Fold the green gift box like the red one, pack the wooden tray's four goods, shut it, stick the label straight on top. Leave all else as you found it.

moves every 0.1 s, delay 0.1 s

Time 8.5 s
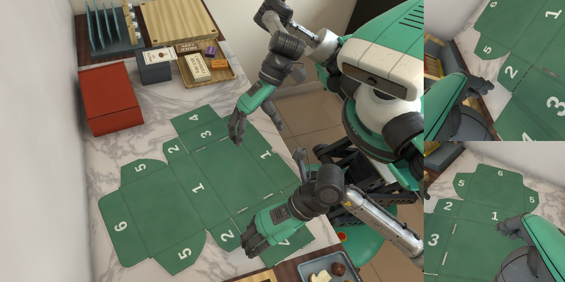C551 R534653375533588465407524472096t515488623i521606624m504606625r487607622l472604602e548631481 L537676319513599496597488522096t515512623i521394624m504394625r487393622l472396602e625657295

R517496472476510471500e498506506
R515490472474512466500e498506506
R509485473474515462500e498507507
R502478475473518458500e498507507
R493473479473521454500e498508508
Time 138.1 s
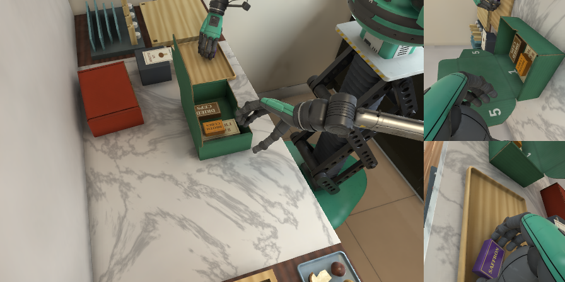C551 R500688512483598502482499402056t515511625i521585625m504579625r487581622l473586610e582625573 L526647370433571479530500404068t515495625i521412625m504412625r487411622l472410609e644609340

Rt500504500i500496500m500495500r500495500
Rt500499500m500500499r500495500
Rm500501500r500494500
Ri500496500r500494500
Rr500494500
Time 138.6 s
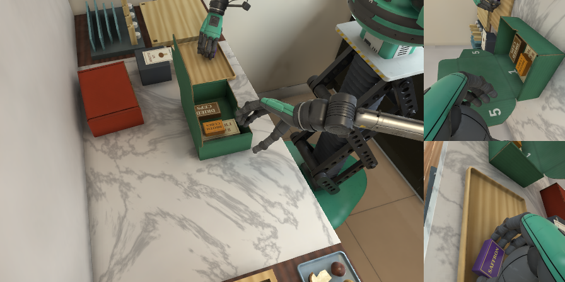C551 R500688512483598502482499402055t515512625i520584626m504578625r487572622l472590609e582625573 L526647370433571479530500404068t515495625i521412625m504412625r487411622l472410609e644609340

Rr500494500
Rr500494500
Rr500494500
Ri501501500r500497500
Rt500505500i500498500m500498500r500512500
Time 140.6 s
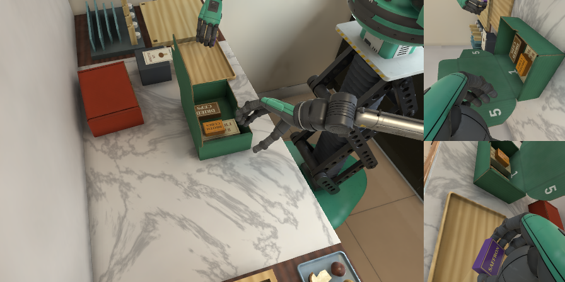C551 R499668501483598502491500400047t516516624i521579625m504577626r487573622l472590609e573624569 L526647370433571479530500404068t515495625i521412625m504412625r487411622l472410609e644609340

R494494448500489500500
R494493449500489500500
R494493449499489500500
R495494449499489500500
R497495449500490501500
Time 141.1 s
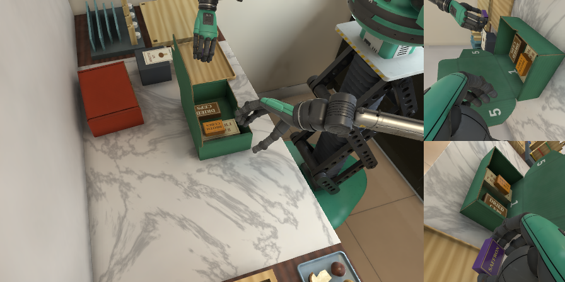C551 R496665472483599498512500401047t516516624i521579625m504577626r487573622l472590609e559631548 L526647370433571479530500404068t515495625i521412625m504412625r487411622l472410609e644609340

R498497449500492501500
R501500449500494500500
R503502449499495500500
R504502449499495501500
R504505451500495501500
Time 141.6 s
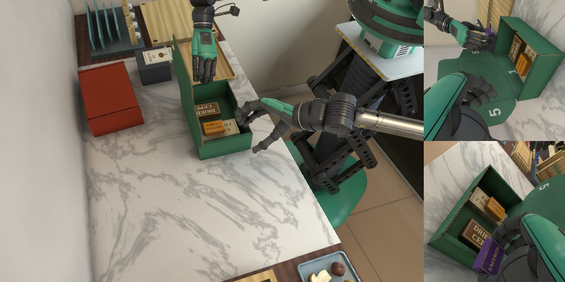C551 R496665445484599496525500403047t516516624i521579625m504577626r487573622l472590609e551631526 L526647370433571479530500404068t515495625i521412625m504412625r487411622l472410609e644609340

R503519463
R502532477499498500500
R501533491
R500527499
R500522501
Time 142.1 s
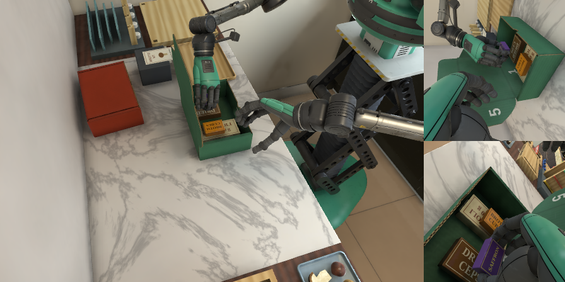C551 R498677430484599495530500405047t516516624i521579625m504577626r487573622l472590609e551633516 L526647370433571479530500404068t515495625i521412625m504412625r487411622l472410609e644609340

R501517500t499508499i500498500m500493499
R501509500t499503500i500499500m500498500
Rt500499500i500501500m500501500r500501500
Rt500499500i500502500m500501500r500502500l500501499
Rt500499500i500502500m500502500r500503500l500502499
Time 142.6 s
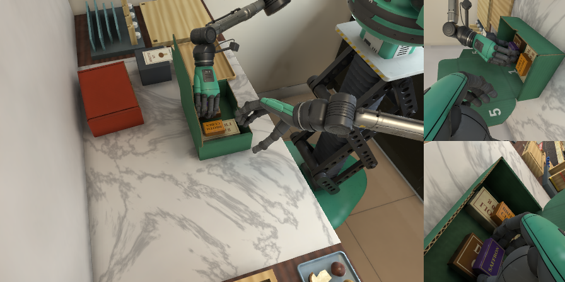C551 R498683430484598494530500404050t516514625i521580625m504579626r487573622l472590609e553635515 L526647370433571479530500404068t515495625i521412625m504412625r487411622l472410609e644609340

Rt500498500i500503500m500502500r500503500l500504499
Rt500494500i500506500m500507500r500507500l500507498
Rt500493500i500507500m500508499r500513500l500508497
Rt499494500i500504500l500504498
Rr500506499l500501500
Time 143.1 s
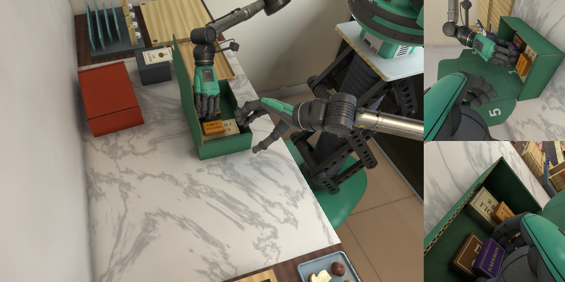C551 R498683430484598494530500404064t516508625i521587625m504587626r487585622l473596607e553635515 L526647370433571479530500404068t515495625i521412625m504412625r487411622l472410609e644609340

Rl500499501
Rl500498501
Rl500497501
Rm500499500l500497501
Rl500497501
R500497500
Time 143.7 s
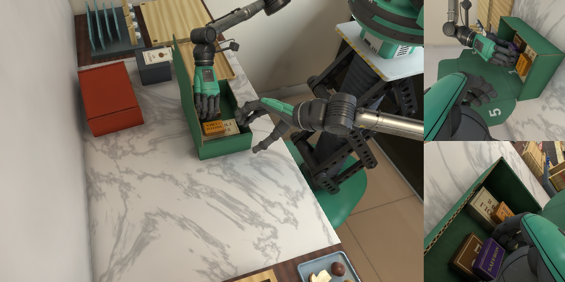C551 R498683430484598494530500404067t515506625i521588625m504588625r487588621l473591608e553635515 L526647370433571479530500404068t515495625i521412625m504412625r487411622l472410609e644609340

R500483500
R500466500
R499454500
R499450500500500502500m500501500r500501500l500501500
R500455500498501509500
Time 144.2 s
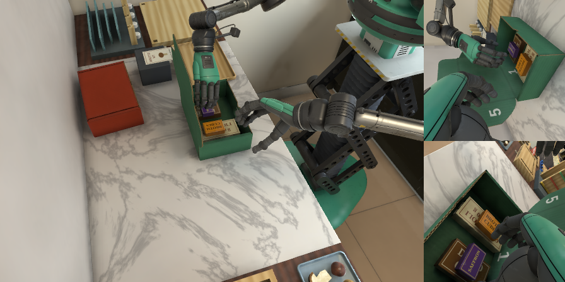C551 R497665430482598494530500404067t515506625i521588625m504587625r487588621l473590609e549630517 L526647370433571479530500404068t515495625i521412625m504412625r487411622l472410609e644609340

R501460499496501518500e500497522 L499500502500500501500
R501461499494501525500 L493502511499500506500
R500459499493501528500 L487504522497500512500e494509503
R500459499492501528500 L482505529495500516500
R500459499493500528500 L480504532495499518500
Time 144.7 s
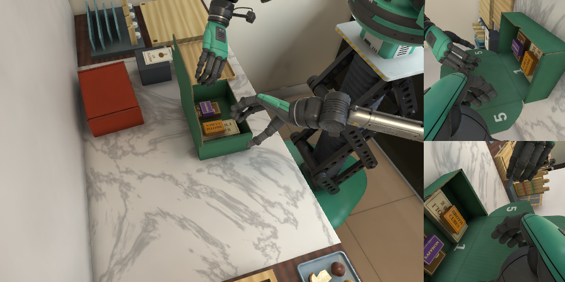C551 R496642429442580484527501404067t515506625i521588625m504588625r487589621l472591609e551630529 L520649377423559476529500404068t515495625i521412625m504412625r487411622l472410609e642613341

R499460498493500529500 L479505533495499519500
R498460498493501529500 L479505533495500519500
R498461498492501529500 L478505531495500518500
R496463497493501528500 L478504529496499517500
R490469493494501523500 L478502524497499514500
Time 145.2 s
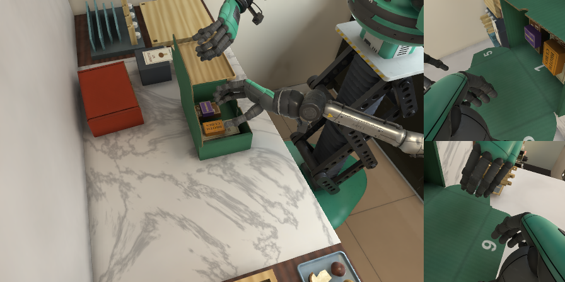C551 R494619428410537477525501403067t515506625i521588625m504588625r487589621l472591609e554632535 L508650395408528472529500404068t515495625i521412625m504412625r487411622l472410609e635634354

R483476488495501518500 L478500518497500509500
R472486482498500510500 L477497513
R465494478 L476495509500500501500
R471501483 L476495508
R483508490 L479495507
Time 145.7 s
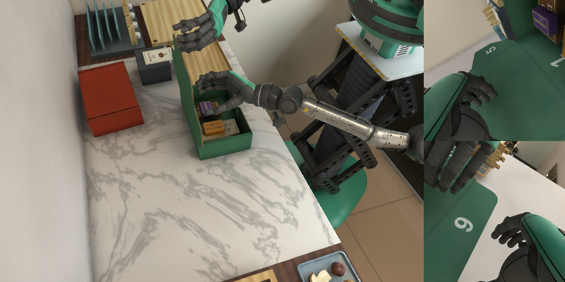C551 R480612419405520477524500403067t515506625i521588625m504588625r487589621l472591609e549630526 L495649401406520471529500404068t515495625i521412625m504412625r487411622l472410609e624640362

R493513496 L488495505
R499514500
R501510500
R501504500i500501500
hold
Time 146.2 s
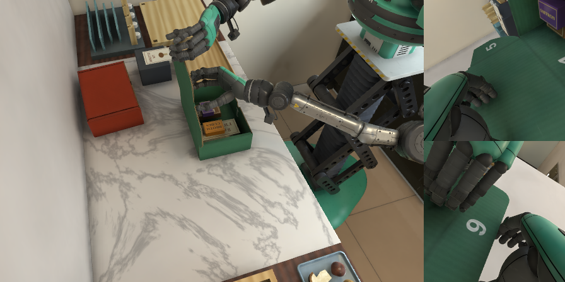C551 R478616418405520476524500403067t515506625i520587625m504588625r487589621l472591609e550631525 L492648402406520471529500404068t515495625i521412625m504412625r487411622l472410609e620639363

L499500500
hold
hold
R500505500501500499500 L499501500500500499500
R501508500i502501501 L498502500500500498500
R504509501501500499500
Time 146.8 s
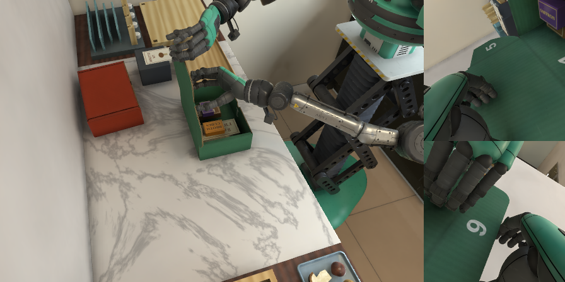C551 R478617418405521476524499403067t515506625i519588625m504588625r487589621l472591609e551631525 L491648402406521471529500404068t515495625i521412625m504412625r487411622l472410609e619639363

R507510502
R507510503502500499500
R507511503i504500500
R506512502503500500500 L498503498m501499500
R505513502503500502500i505503500 L499505498
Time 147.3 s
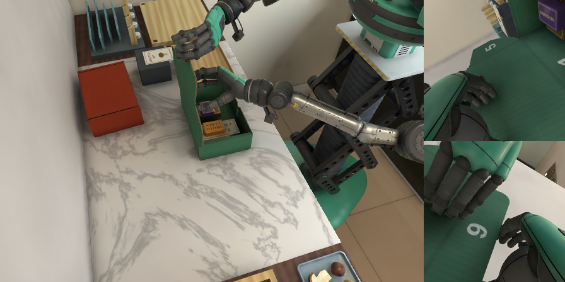C551 R482618419405521475525498403067t515506625i517588626m504588625r487589621l472591609e553633527 L492648403407521472529500404068t515495625i521412625m504412625r487411622l472410609e620639362

R503514501502500504500t500505500i504500500m500498500 L500508497
R502515500502500505500t501510500i504497500m500497500 L501510496
R504518500503500504500t501511500i504495501 L503512492
R505522501t501506500i505496501 L506514488
R505527502504501500500t502501500i506497500m501500500 L508516484m499500500
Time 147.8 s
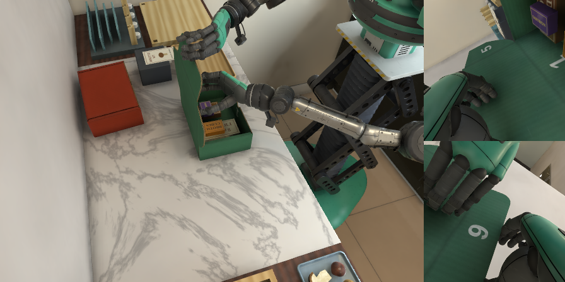C551 R485619420404513474525497403058t513513625i515587625m503586625r487589621l472591609e556637529 L494653401407521472529499404068t515495625i521412625m505412625r487411622l472410609e623639361

R505531502t502498500i507498500m501501500 L510516482
R504529501t502497500i505499500 L512516478
R505522502503500499500t500494500i502501500r500498500l500499500 L515515476
R507519503503500497500t500494500i502503500m500502500r501500500 L518513472
R506516503503501496500t500495500i503503500 L519511470
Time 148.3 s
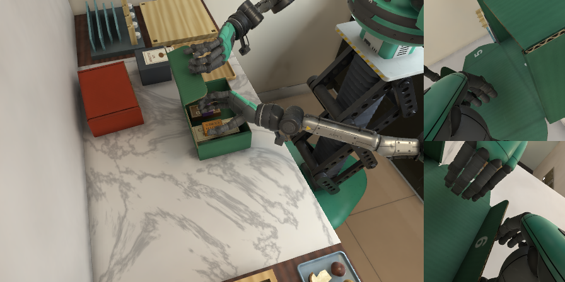C551 R489630421404516475525499403062t515509625i519586625m504586625r487588621l473590609e561641531 L501661389407522471529500404068t515495625i521412625m504412625r487411622l472410609e631633353

R504515502502501496500i503503500r500501500 L516509472
R503514501502501496500i503502500l500501500 L512508477
Ri503502501 L506505486
R499506500
R499504500501500499500i503502500
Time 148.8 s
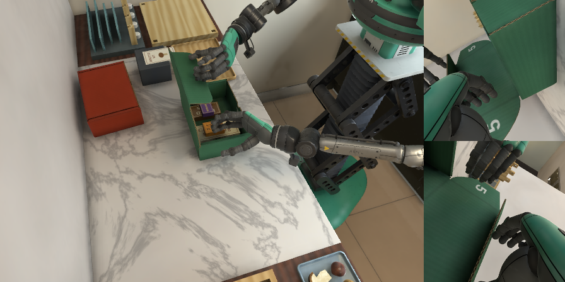C551 R491635422405521476524500403067t515506625i520588626m504588625r487589621l472591609e562642531 L509664378407522471529500404068t515495625i521412625m504412625r487411622l472410609e636626348

Ri503502500
Ri504502500
R500501500 L500500501500501500500
R502487501e497498499 L499498504500506498500
R505471502 L498495506500510497500
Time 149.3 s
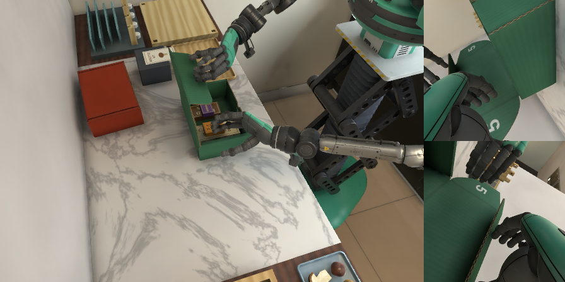C551 R491635422405521476525500403067t515505625i522588626m504588625r487589621l472591609e562642531 L509664379406522473528500404068t515495625i521412625m504412625r487411622l472410609e634622346

R507466504501499499500 L499494505500513495500
R507468507501498499500 L501494505500515494500
R506475513501494498500i498500500 L500493504500516494500
R505489524502487497500i497499500 L500493504500517493500
R504502533503482495500 L499493504499518493500
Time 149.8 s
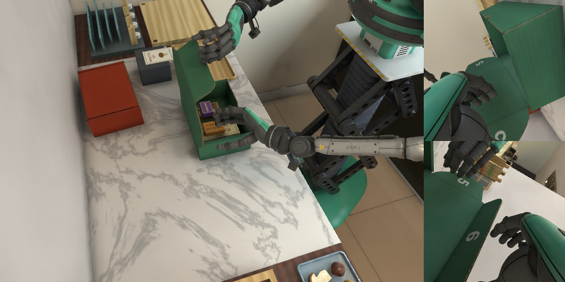C551 R495619426408524470532501405068t515505625i523589626m504588625r487589621l472591609e556632541 L508661381405530497503499400068t515495625i521412625m504412625r487411622l472410609e622601341

R502506535503482494500 L499493502499514494500
R501506532502484494500 L499495501500510496500
R500506529502485495500e507474528 L499496499500507497500
R500507528502486495500e511493517 L498495497500506498500
R498511529502485495500e511504510 L495493490500504498500
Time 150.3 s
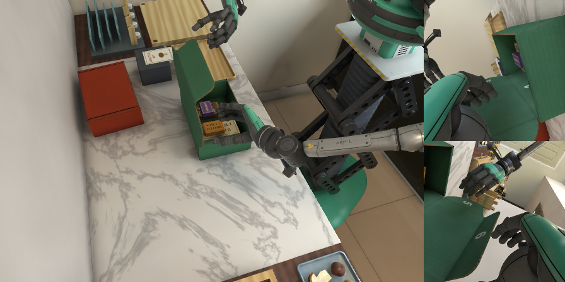C551 R497623442423534445559502419068t515505625i521589626m504588625r487589621l472591609e558615561 L508658382409538517482500402068t515495625i521412625m504412625r487411622l472410609e615594343

R493518531502484495500 L492489481
R485529528501489497500 L491490478
R477537522 L491490479
R473542516 L495495487
R471541511501500499500 L498498495
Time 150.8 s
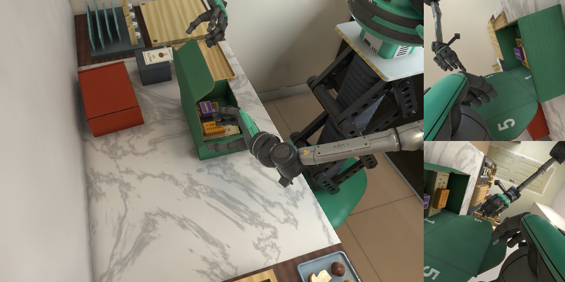C551 R490637456436539433572500431068t515505625i521589626m504588625r487589621l472591609e561623560 L504653373410539519479500402068t515495625i521412625m504412625r487411622l472410609e613593343

R472533503
R475523496
R485512495
R495504498
Re499497501
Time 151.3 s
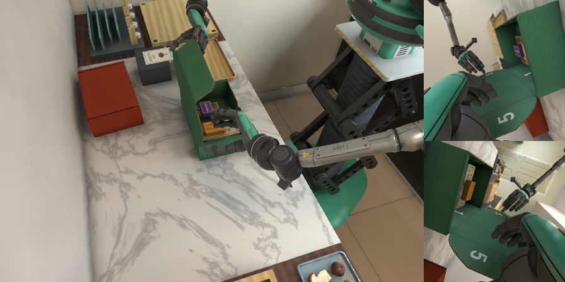C551 R478650456437539433573500431068t515505625i521589626m504588625r487589621l472591609e558628550 L504653372410539519479500402068t515495625i521412625m504412625r487411622l472410609e613593343

hold
hold
R495499496504498496500 L493499501498502495500
R491497492508496493500 L486497502497504489500
R489496489509496492500 L482496504497505488500
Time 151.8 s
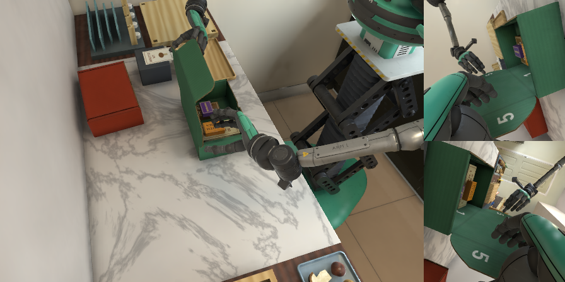C551 R477650455439544434574500432068t515505625i521589626m504588625r487589621l472591609e554624547 L502652373412544520477500403068t515495625i521412625m504412625r487411622l472410609e608590346

R491497488509497492500t500502500i500499500m500497500r500497500l500497500 L484498507497504489500i500503500m500503500r500503500l500502500
R498497485505500495500t500503500m500499500 L489498512498501493500t500497499
R504498484502504498500t501515500i500493500m500496500l500499500 L495498515499497498500i500502500l500501500
R507500489500510500500t500501500i500498500m500499500 L501499513499490500500t500498500i500502500m500501500
R507499495500515501500t500508500i500496500m500496500r500496500l500496500 L504498508500485500500t501490500i500507500m500505500r500504500l500504500
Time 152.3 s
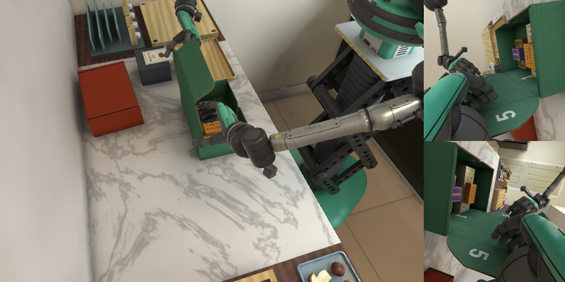C551 R475650447444556439573500432057t516513625i521584626m504585625r487586621l472588609e550622542 L496652378419556519477500403063t515492624i521415625m504414625r487414622l473412609e602587349

R508499497500518501500t501517497i500492499m500494499r500494500l500494500e509496522 L506498506500482501500t500499500i500504500m500504500
R508499497500519501500t502531494i499485499m500491499 L506499507500482501500t500487500i500504500m500502500r500505500l500505500
R508500495499519501500r500496500 L505499509500482501500t501480498i500506499m500502499
R509500493499518501500t501518496 L504499511500482501500t501475497i500508499m500503499
R510500491499514502500t498486503i501504500m500499501r500495500l500496500 L504499513500485501500t502468493i499512498m500506499
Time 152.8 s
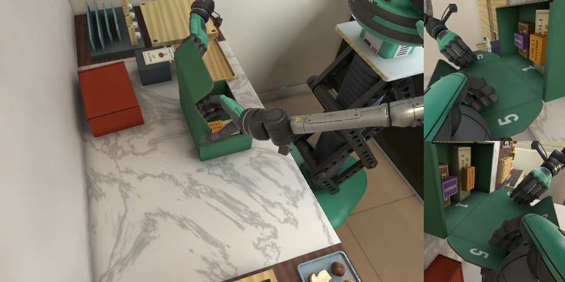C551 R478650447426555462546501411024t517534621i520570625m504576624r488581621l472582609e553619551 L498652380417555491510500401047t516483624i521423625m504419625r487419622l473418609e611585344

R508499492499511502500t498478504 L503500511500489501500
R504500495499506501500t498479503 L501501508500494501500t498511502i500496501m500503501r500504500l500504500
Rt498488500r500499500 Lt498521504
Rt499495500 Lt498523504
Rt499500500 L500499500t499514501
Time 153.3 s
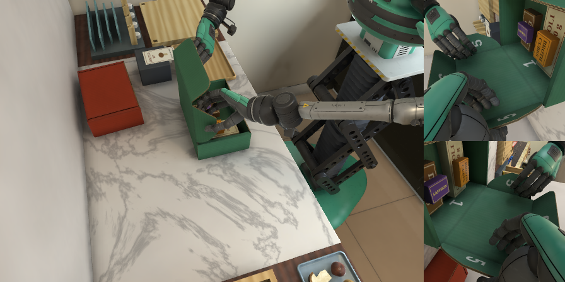C551 R481649445421553471534500406051t515509625i521575625m504576625r488576621l472579609e554620552 L499652383418554479524500403042t515481624i521425625m504424625r487423622l473421609e612587343

Rt499504500
Rt500506500 Lt499502500
Rt500507500 Lt499497500
Rt500508500 Lt500495500
R502500498500502500500t499508500 L500500504500498500500t500493500
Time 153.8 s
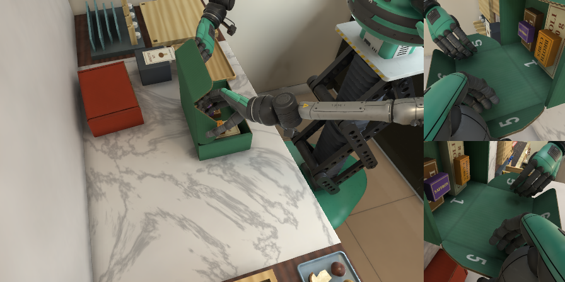C551 R481650445421553471535500406048t515512625i521575625m504576625r488576621l472579609e554620552 L499652383418554480524500403052t515491625i521425625m504424625r487423622l473422609e612587343

R504500495500505501500t499502499m500499500r500499500l500498500 L500500507500495501500t500501500i500501500m500501500r500501500l500501500
R505499494500506501500t500499499i500494500m500493500r500494500l500493500 L501499508500494501500t500501500i500506500m500506500r500507500l500506500
R504499494500505501500t501499500i500489500m500489500r500489500l500489500 L501499506500496501500t501500500i500511500m500511500r500512500l500511500
R502499496500503501500t501508500i500499500m500501500r500496500l500497500 L500500505500497501500t501490500i500501500m500499500r500504500l500504500
R502499497500502501500t501521497i499498499m500502499 L499500504t501478498i500503499m500499499
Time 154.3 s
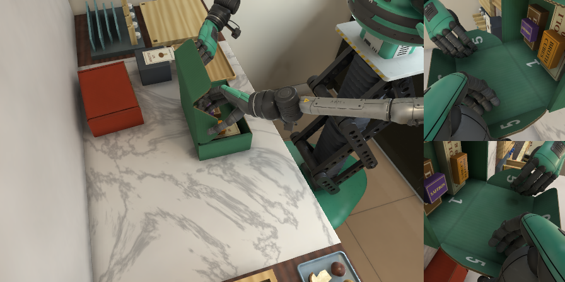C551 R482649443418552477527500404040t515512624i521568625m504568625r488568621l472570609e555624550 L499652385419552474531500405045t515492625i521432625m504432625r487432622l473430609e613590343

R502500496t502533492i499493497m500499498r500503500 L500500504500499501500t502467494i500508497m500501498
R502500496500501501500t503533490i499488497m500494498 L499500504t503467491i500512496m501506498
R501500497t502522492 L499501504500499500500t503473491i500512497m501507499
R502500497500501500500t502517494i500490498m500491499r500494500l500494500 L500500504500499500500t502481492i500512497m500511498r500506500l499506500
R504499497t500507498i500494499r500491500l500491500 L502499505500499501500t500493498i500507499m500508499r500510500l499510500
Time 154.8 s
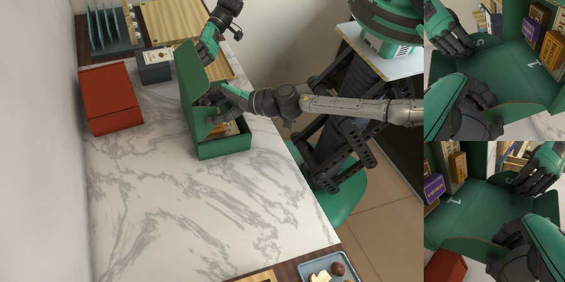C551 R483650442417551478526500403003t518545617i520559622m504566623r488570621l472572609e555625549 L499652387419552471534500406003t517457618i521443622m505435623r487430622l473428609e612591344

R505499496500501501500t501512496i500491498m500493499 L503499506t501489495i499509497m500507499l500509500
R507499496t501512495i500491497 L504499507t501488495m500503500
R509499497t501516493i500487496m500495499r500495500l500495500 L506499507t501483492i499512496m500506499r500506500l500506500
R510499497t501517492i500486495m500495499r500495500l500495500 L507498507i500513496r500506500
R509499497i499485495r500495500l500495500 L506498508t501482492i500515495m500505499r500506500l500505500
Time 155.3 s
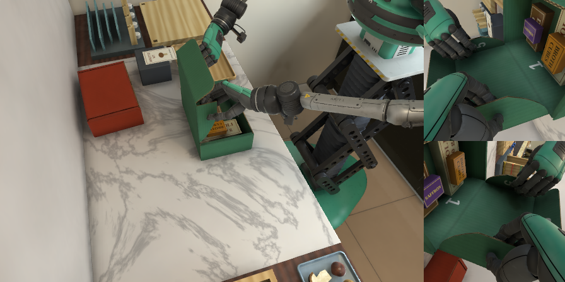C551 R485649441416551479524500403000t518546619i521558624m504557622r487560622l472562609e556627548 L501652389419551471534500406000t517457619i520444623m504445622r487442622l472440609e613593343

R507500497t501519491i499484494m501495499r500496500l500496500 L504499507t501481491i500516494m500505499r500504500l500504500
L502499504t501479490r500503500l500504500
R502499499i500483493m500495499r500498500l501498500 Lt501480491i498516493m500505499r500503500l500503500
Lt500481492i497516494m500504500
Rt501520489r500499500 Lt500478490i498517493m501504499l500501500
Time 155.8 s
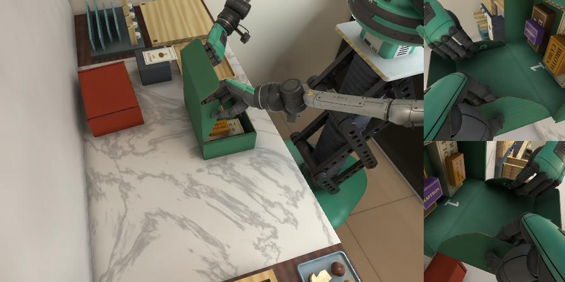C551 R487649440416551479524501403000t518546620i520558625m504555623r487555622l472556609e557628548 L502652391419551470535500406000t518457620i520445624m504447623r487448622l472446609e614593343

Lt501478489i500518492m501505498
Lt502475487i501520491m501507497r500503500l500503500
Lm500507497
hold
Lm500506497r501504498l501502499
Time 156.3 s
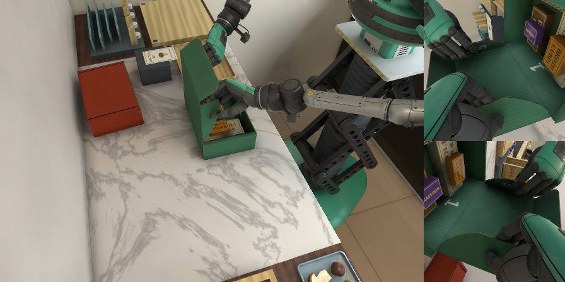C551 R487649440416551479524501403000t518546620i520557625m504555624r487554622l473556609e557628548 L502652391419551470534500406000t517458621i519446625m504448624r487451623l472449610e614593343

Rt500519490 Lt502476488r501503498
R507502500499500502500t499514494i500486495m501498500 L506501503499500503500t501481492i501516494m500504499r500502499l500501500
R514506502498500506500t499510496i500489496m501499500 L514504503498500506500t500486494i501513495m500502499
R520508504498500508500t498507497i500490496m501500500 L519505503498500509500t499488496i501511496r500501500
R521509505498499509500t498505498i500492497m500501500 L520506503498500510500t499490496i501510496m500501499r501500500
R519512504498499509500t499504498i500493497 L519508502498500510500t499491497i500509496r500499500
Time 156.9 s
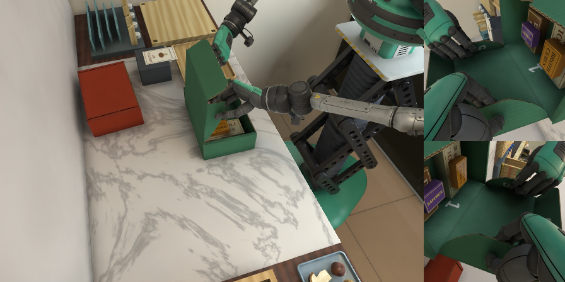C551 R493651442412542478524500403000t517544621i520557625m505555624r487554622l473556609e564633552 L508654392415542468535500406000t517460622i520447625m504448624r487451622l472450610e622603341

R517514504498500510500t499504499i500494498 L517511503498500510500t499492497m501500500
R516517504498500510500i500495498m500499499 L515514503497500511500i499508497
R516519504498499511500t501505499i500496499m500499500 L514516503497499511500t498493497i500507497r501503499
R514520504498499510500t503507498i500495499m500499500r500499500l500499500 L514517503497499510500t499493498m499500500
R511521505498499509500m500499500l500498500 L512519502497499509500
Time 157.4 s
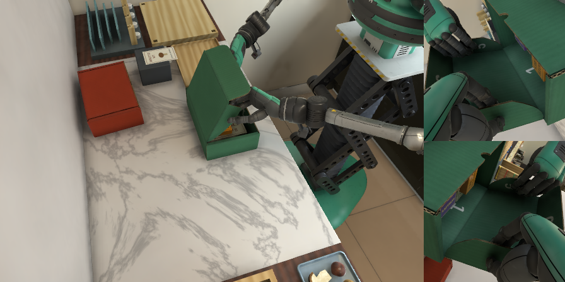C551 R501657444406524476525500403000t514541622i521556625m504555624r487554622l473556609e580643554 L516660393409524466535500406000t516461622i521447625m505448624r487451622l472450610e633618344

R508522505499499509500m500499500r500498500 L510519500498499508500i500505498m500502499r500501500e508515506
R507522504499500508500m500499500 L509519499498499508500
R504517503499500505500t504508498 L505514499498499506500t500496499i500502499m500501500r500501500
Rl500499500 Lt501500500i500499500m500499500r500501499
Rt505508497 Lt501501499m500498500r500500499l500499500
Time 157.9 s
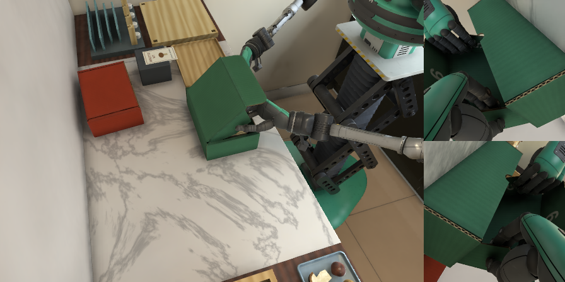C551 R505665447404510474526500403000t514541622i521556625m504554624r487552622l473554609e592650551 L521668394407510464536500407000t515463623i521448625m504448624r487450623l472450610e636624346

Rr500499500 Lt500501499i500498500m500497500r500499499l500498500
L500500500t500501499i500497500m500497500r500498500l500497500
L500500500t500502500i500495500m500496500r501496500l500495500
R499503500t504509497m500500501 Lt500507501i500491501m500491501r501492499l500489500
Lt500508501i500492501m500491501r500489500l500487500
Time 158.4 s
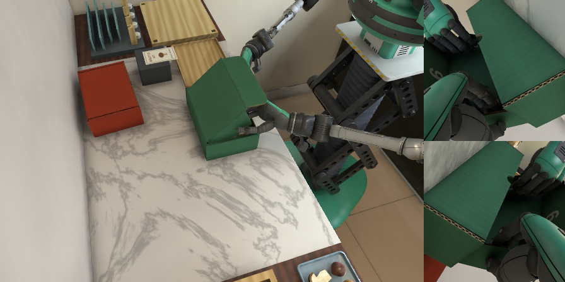C551 R505665447404510474526500403000t515541622i521556625m504555624r487552622l473553609e592650551 L521668394407510464536500407010t516468623i521443625m504443624r488447622l472446609e636624346

Ri500495498 Lt500507501r500492500
Lt500502500i500497500r500493500l500494500
Lt500497500
Rm500498498
hold
